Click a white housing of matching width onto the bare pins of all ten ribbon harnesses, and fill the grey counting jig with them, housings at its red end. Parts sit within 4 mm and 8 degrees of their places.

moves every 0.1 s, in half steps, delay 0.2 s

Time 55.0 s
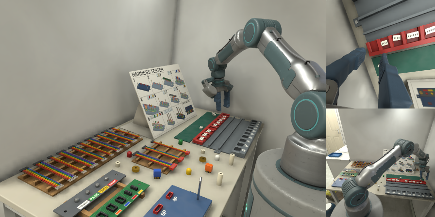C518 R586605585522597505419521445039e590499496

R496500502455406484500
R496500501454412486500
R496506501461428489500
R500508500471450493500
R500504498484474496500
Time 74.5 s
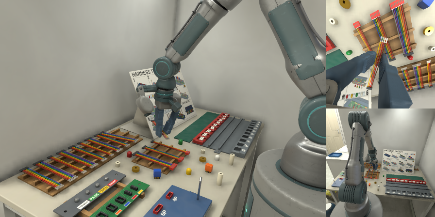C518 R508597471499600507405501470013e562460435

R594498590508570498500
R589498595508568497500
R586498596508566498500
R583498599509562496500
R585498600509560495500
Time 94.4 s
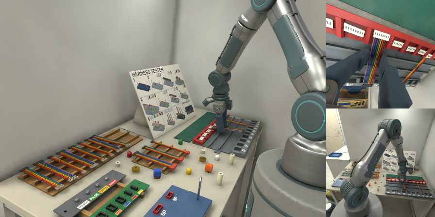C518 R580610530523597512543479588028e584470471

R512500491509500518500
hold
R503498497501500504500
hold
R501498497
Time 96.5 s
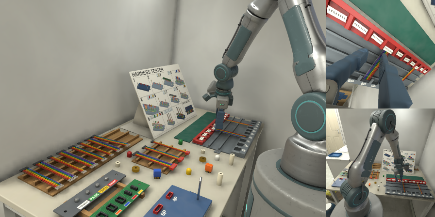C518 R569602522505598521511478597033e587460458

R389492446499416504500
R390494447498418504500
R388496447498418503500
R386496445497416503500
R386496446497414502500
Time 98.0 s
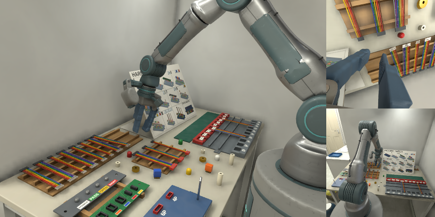C518 R479601481483598488421479442029e549475448

R457526479501468502500
R482518491499486503500
hold
R500498500500500500500
hold
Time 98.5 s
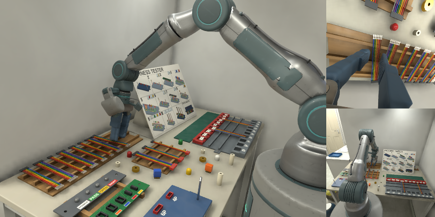C518 R462607473489597480453478415029e536488448

hold
hold
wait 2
R503498501
hold
hold
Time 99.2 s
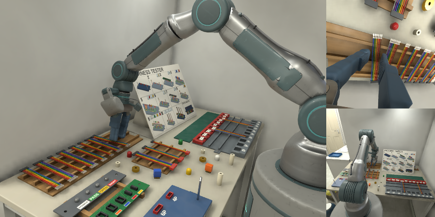C518 R462607473489597480453478415029e536488448

hold
R505488496501492502500
R506482493501484502500
R507492491500480500500
R506510492500480500500
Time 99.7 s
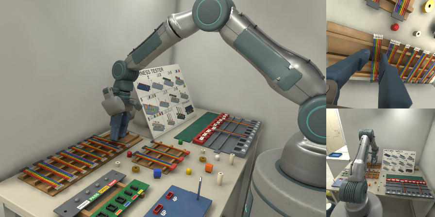C518 R462606473489597480457478413029e536488448

R503512495500486500500
hold
hold
hold
hold
R504502499500518500504
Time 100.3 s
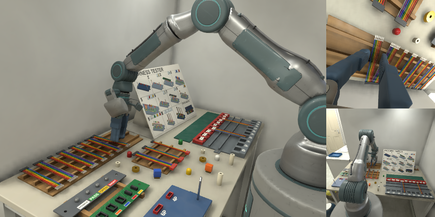C518 R463607472492597479467478408029e536488448

R506506499500532500500
R506506498500524500500
R503508497500510500500
R499508496
R497508497
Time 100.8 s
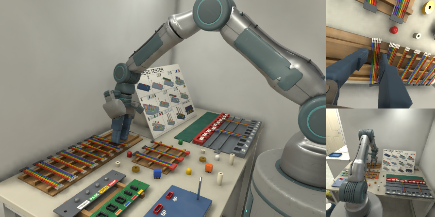C518 R463608472489597480453478415033e536487447

R496510500
R496512500
R495514498
R497512497498500501492
hold
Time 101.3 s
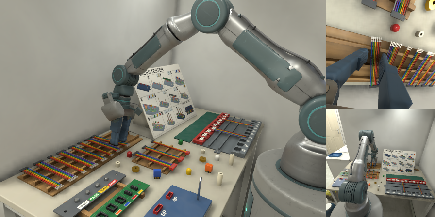C518 R462611472490598481452478415032e535489448

hold
hold
R502498499501500502489
hold
hold
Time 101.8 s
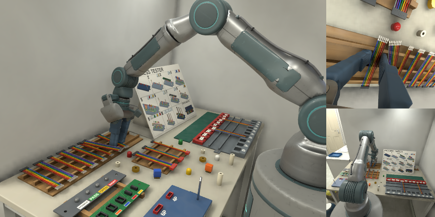C518 R462612472489597480452477415022e534490448

hold
R501494497
R501476497500500500490
R507456497
R530440490501508497500
R561440480500520494500
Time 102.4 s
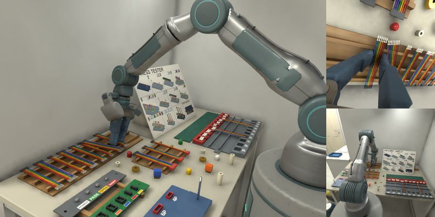C518 R462609472489597480453477415021e535489448

R593456473500532489500
R617476474499540485500
R630488484502548483500
R631492498502556482500
R631494518504560480500
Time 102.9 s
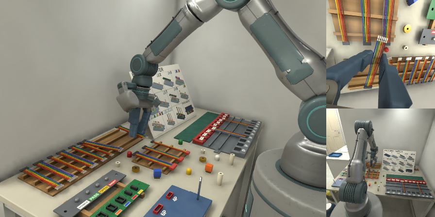C518 R484598466492598483430482430021e548472442

R627496534506564481500
R622496551508566481500
R618496564507568481500
R611498577510570482500
R605500583512570484500
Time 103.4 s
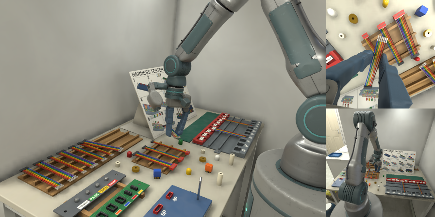C518 R517597474499599490402497480021e564461442

R599498591514570484500
R595498596514570486500
R591500597515570487500
R589500599516570488500
R590500601518568488500
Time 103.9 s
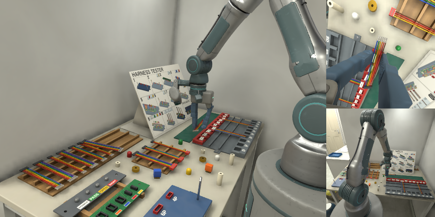C518 R544598497508600496411509544021e575460450

R589500603519568489500
R589502601521570489500
R589502600524572490500
R590502598525572491500
R591502598526572493500
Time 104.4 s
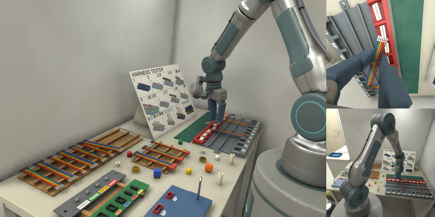C518 R568599523517599503457505590021e583464462

R595504596528574495500
R595508593529574496500
R588518582530568496500
R577528569528558497500
R546536540518536498500
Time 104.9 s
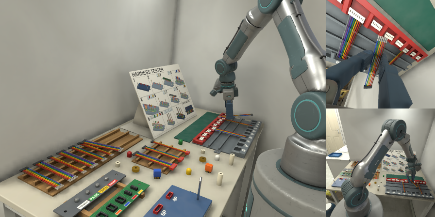C518 R592600548526596510522484596021e591471474

R518538515
R501526502
hold
hold
R502498499
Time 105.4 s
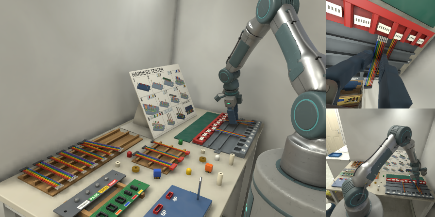C518 R600609555530594514542474587021e594478482

hold
hold
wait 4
R499496496
hold
hold
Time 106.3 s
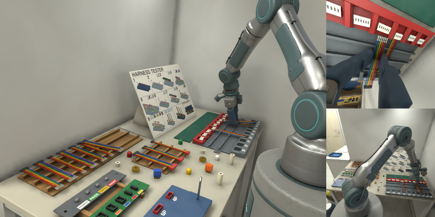C518 R600609556530594514542474587021e594478482

hold
R496502500496498501500
R489504500494496502500
R489502500
R492498501498500501500
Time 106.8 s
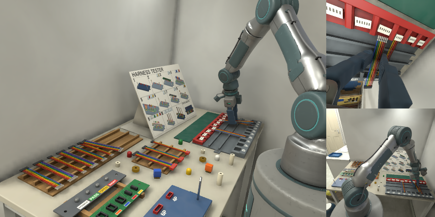C518 R599610556529595513541476588021e593479483

R492498503
R493498503
R492498501
R490496502
R493498503
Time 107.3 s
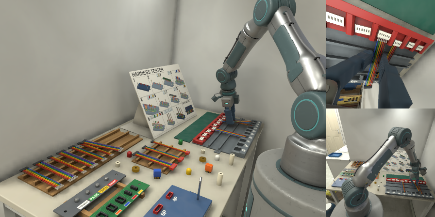C518 R597610557528595511541477588021e592480484

R494498502501500502500
R494500502505500507500
R496500501507500512500
hold
hold
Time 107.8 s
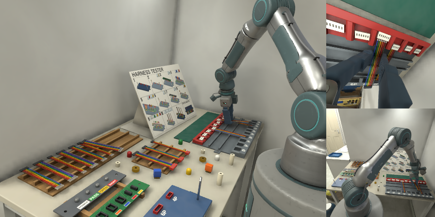C518 R595611558525596513542477588021e592481484

hold
R496498500503500501500
R492498501
R491496503
R487496505
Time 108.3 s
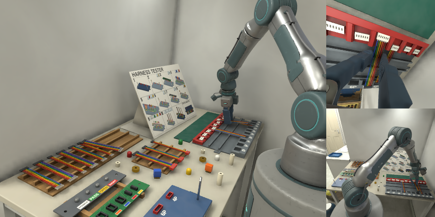C518 R594611558522596515543476587021e593480483

R486498507
R486498507
hold
R488498507
R498496501
R507496495
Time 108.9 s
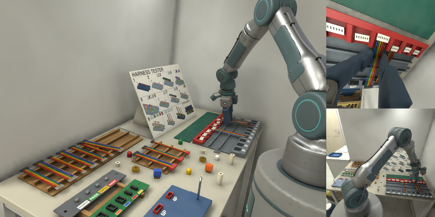C518 R594611558523596514543477588021e592481484

R514494491505500507500
R517494489507500512500
R517496489508500516500
R512498493508500516500
hold
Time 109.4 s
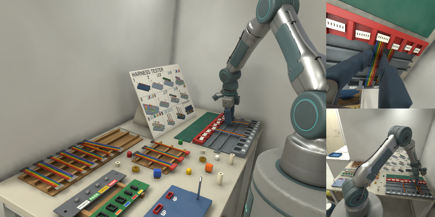C518 R595610557519597518543476587021e595478482

hold
hold
hold
hold
R501498497
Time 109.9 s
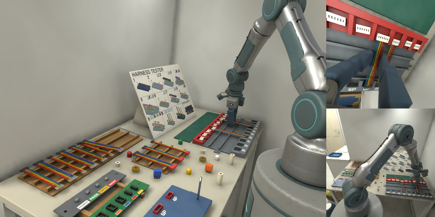C518 R597611557512597521545476586021e598476481

R503500497500500500510
R503500497500500500504
R501494497
R495480493500498500500
R482468485500490500500
R454462466500470500500
R422470443498450501511
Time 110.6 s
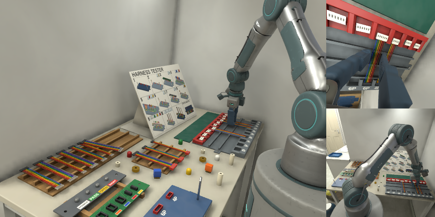C518 R597609556512597521545476586025e598475480

R402480432498438500500
R397486428498434500500
R394490426498432502500
R393492425496430502500
R392492424496430501500
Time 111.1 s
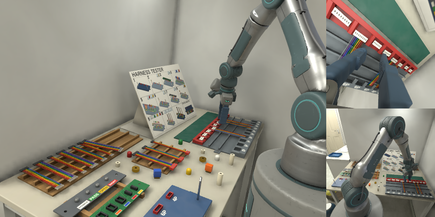C518 R577603543502597523503477597036e591467469

R392494424497432501500
R393494424496432503500
R392494423496430502500
R391496424497430500500
R392498424497432500500
